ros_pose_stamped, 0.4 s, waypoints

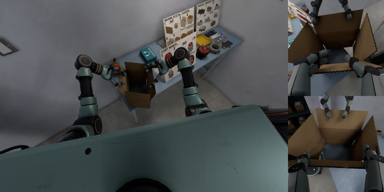R 508 -123 265, 6 73 -68, 100 -3 6, 126, tips 0 -75 145, 12 74 146, -12 74 147. L 521 49 265, -6 -73 -68, -97 20 -14, 45, tips 0 31 145, 12 -30 146, -12 -30 146. Base. Camera 113 -11 814, 42 -8 -90, -19 -98 0
right_pose: {position: {x: 0.5078, y: -0.1229, z: 0.2649}, orientation: {x: -0.650, y: -0.646, z: -0.304, w: 0.259}}
right_gripper: {position: 0.1261}
right_thumb: {thumb_x: 0.0000, thumb_y: -0.0746, thumb_z: 0.1455}
right_index: {index_x: 0.0115, index_y: 0.0742, index_z: 0.1464}
right_middle: {middle_x: -0.0115, middle_y: 0.0740, middle_z: 0.1466}
left_pose: {position: {x: 0.5209, y: 0.0488, z: 0.2650}, orientation: {x: 0.555, y: -0.729, z: 0.299, w: 0.265}}
left_gripper: {position: 0.0445}
left_thumb: {thumb_x: 0.0000, thumb_y: 0.0314, thumb_z: 0.1452}
left_index: {index_x: 0.0115, index_y: -0.0302, index_z: 0.1465}
left_middle: {middle_x: -0.0115, middle_y: -0.0303, middle_z: 0.1463}
base: {forward: 0.0000, left: 0.0000, turn_left: 0.000}

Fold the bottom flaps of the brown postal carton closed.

right_pose: {position: {x: 0.5048, y: -0.1713, z: 0.2443}, orientation: {x: -0.648, y: -0.649, z: -0.305, w: 0.257}}
right_thumb: {thumb_x: 0.0000, thumb_y: -0.0759, thumb_z: 0.1452}
right_index: {index_x: 0.0115, index_y: 0.0738, index_z: 0.1462}
right_middle: {middle_x: -0.0115, middle_y: 0.0737, middle_z: 0.1467}
left_pose: {position: {x: 0.5253, y: 0.0957, z: 0.2447}, orientation: {x: 0.554, y: -0.730, z: 0.300, w: 0.265}}
left_thumb: {thumb_x: 0.0000, thumb_y: 0.0312, thumb_z: 0.1453}
left_index: {index_x: 0.0115, index_y: -0.0299, index_z: 0.1463}
left_middle: {middle_x: -0.0115, middle_y: -0.0302, middle_z: 0.1463}
base: {forward: 0.0000, left: -0.0001, turn_left: 0.000}
